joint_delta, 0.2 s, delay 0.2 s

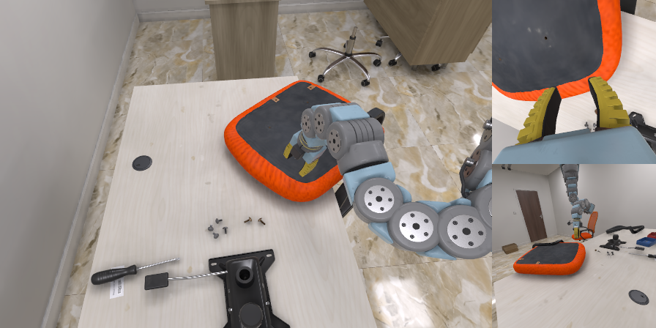R joints -8 -1 -31 35 -64 -32 -114, 494 9 141, 25 -8 -96, -94 23 -26, 50. Torso joints 372. Base. Camera 242 542 854, 40 -48 -78, -78 -63 -2

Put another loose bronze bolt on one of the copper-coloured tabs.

R491525499455476478748499 B500500500
